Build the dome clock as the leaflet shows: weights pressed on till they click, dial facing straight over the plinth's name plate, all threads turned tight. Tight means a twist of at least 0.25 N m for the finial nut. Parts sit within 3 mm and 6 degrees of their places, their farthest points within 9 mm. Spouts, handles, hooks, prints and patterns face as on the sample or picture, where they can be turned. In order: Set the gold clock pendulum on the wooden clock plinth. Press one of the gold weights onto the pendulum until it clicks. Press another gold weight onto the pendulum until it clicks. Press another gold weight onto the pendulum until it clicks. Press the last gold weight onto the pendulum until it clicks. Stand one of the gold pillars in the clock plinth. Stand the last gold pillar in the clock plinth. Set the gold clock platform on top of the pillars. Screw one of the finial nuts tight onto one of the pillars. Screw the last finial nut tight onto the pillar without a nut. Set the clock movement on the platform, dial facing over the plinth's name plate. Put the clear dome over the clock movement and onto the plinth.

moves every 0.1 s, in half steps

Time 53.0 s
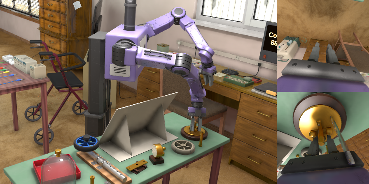C520 R594707671501595468600500504025e558600634 L621661745524595519436500577026e567564792

R500490500
R500474500500500500507
R500444502502500500500 L500500502
R498420502
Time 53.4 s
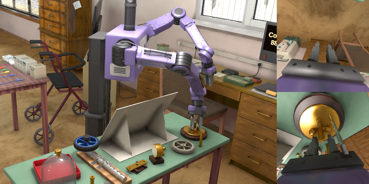C520 R594703671501595468600500504032e558598633 L621661745524595520436500577026e567564792

R500394502508498501500 L498500500
R498382500514498501500
R495378488522496501500
R488386471528494502500
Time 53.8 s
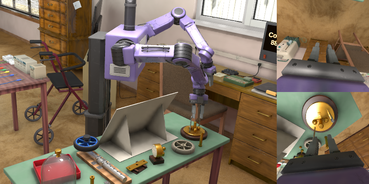C520 R593684671502597475600499505033e555585625 L621661745524595519436501577026e567564792

R478418442530494504500
R468456416530492504500
R461498397528494504500
R455528393526494504500
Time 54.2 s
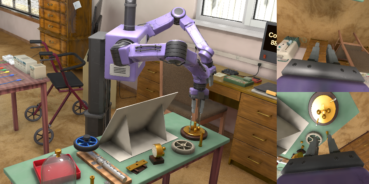C520 R589674659501600492600500510033e545579603 L621661745524595519436501577026e567564792

R447546398524496504500
R436554406522496503500
R423556419522494503500
R411556430522494503500
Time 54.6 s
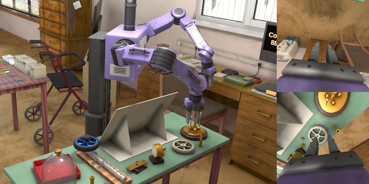C520 R579682642499600506599500512033e530585586 L621661745524595519436500577026e567564792

R397554445522494503500
R391552457522496503500
R386550466520496503500
R388552470520496503500
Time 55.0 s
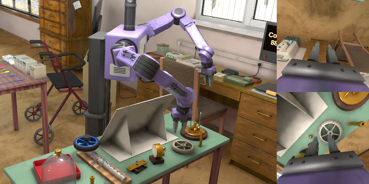C520 R561691633498598519599499515033e512591575 L621661744524595519436500577026e567564792

R399556477520496503500
R419560483518496503500
R449556491514496503500
R474544496
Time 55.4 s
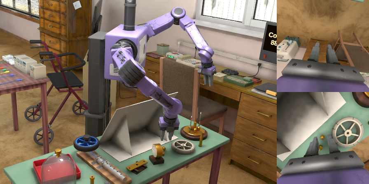C520 R547701630495595529598499518033e500596572 L620661744524595519436501577026e567564792

R492526499
hold
R500504500
hold
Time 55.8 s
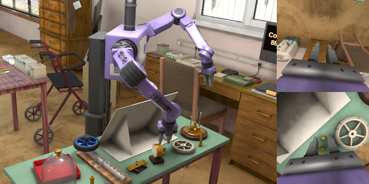C520 R546704630495595531598499519033e501597572 L621661745524595519436500577026e567564792

hold
hold
R502508502
R502520502
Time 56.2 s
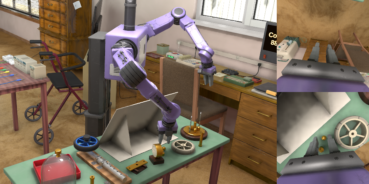C520 R546705630495595531598499518033e501597572 L621661744524595520436500577026e567564792

R502538502500500502500
R504550502
R504548502
R502538502
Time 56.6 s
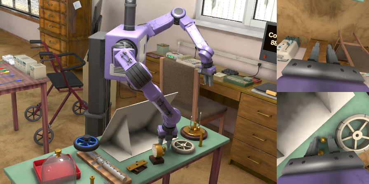C520 R546712631494595531598500519033e507599574 L621661744524595520436500577026e567564792

R500522500
hold
hold
hold
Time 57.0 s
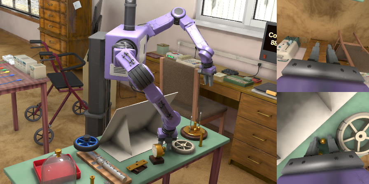C520 R546715631494595531598500518033e509600574 L621661745524595519436501577026e567564792

R500500500500500500467
hold
hold
hold
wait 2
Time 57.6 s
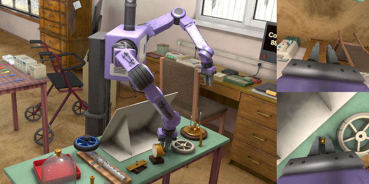C520 R546715631494595531598500518019e509600574 L621661745524595520436500577026e567564792

R500488500
R500472500
R500444500
R498418500500502500500
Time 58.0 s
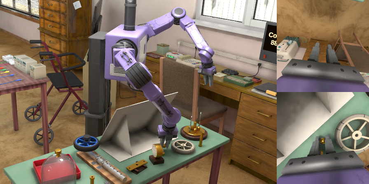C520 R546709630494595531598500518019e507598573 L621661744524595520436500577026e567564792

R500394500500504500500
R502380504500504500500
R509374513500504500500
R518376523500504500500
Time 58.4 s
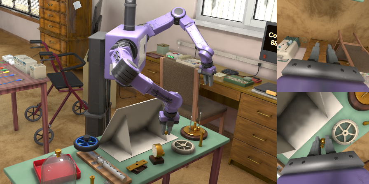C520 R547689631496595531599499516019e493594571 L620661744524595520436500577026e567564792

R535390542500506502500
R550408559500506502500
R567436579500506502500e601460519
R578462591e626464533
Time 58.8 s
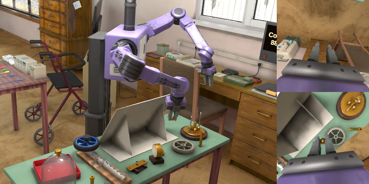C520 R556674641496595530599501512019e499589572 L621661744524595520436500577026e567564792

R584484598502504500500e635472545
R585496602502504498500
R585502604502506498500
R585504604502506498500
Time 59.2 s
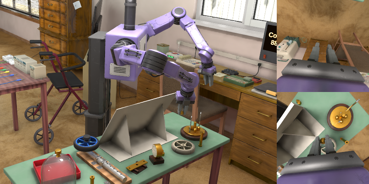C520 R570674658496595530600501510019e522585581 L621661744524595520436500577026e567564792

R585504604502506498500
R585508602
R583520600502506498500
R578538593500506498500
